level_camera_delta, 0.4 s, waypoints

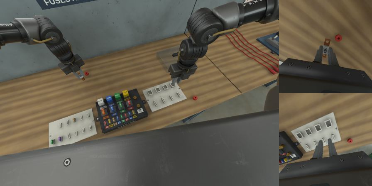R 194 485 336, 0 100 0, 97 0 23, 18. L -361 540 419, 0 100 0, 71 0 70, 18. Base. Camera 603, 0 88 48, 100 0 0

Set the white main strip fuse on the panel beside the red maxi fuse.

R500501500 L642476432499519500482 B500500500
